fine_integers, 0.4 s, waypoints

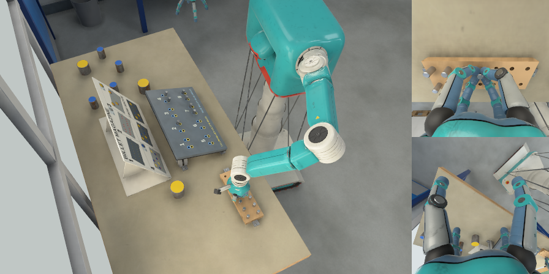R 322 -399 215, 0 0 -100, 0 100 0, 126, tips 0 -73 123, 72 0 123, 0 72 123, -72 0 123. L 366 501 44, -1 0 -100, 82 -57 0, 7, tips 0 9 123, 10 0 123, 0 -11 124, -10 0 123. Base. Camera 625 998 1303, -14 -52 -84, -97 26 0
32222,-39860,21527,1,-31400,4,12610,0,-7256,12322,7237,0,12328,0,7239,12328,-7237,0,12328,36645,50149,4378,27837,14535,-109,686,0,914,12323,1001,0,12293,0,-1112,12377,-1030,0,12307,0,0,0

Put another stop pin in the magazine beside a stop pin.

32210,-39875,21531,3,-31409,0,12610,0,-7253,12323,7235,0,12329,0,7235,12329,-7235,0,12329,37210,48703,7361,27842,14529,9,0,0,-844,11236,-1265,0,10724,0,1480,10584,1316,0,10665,-1,2,-2
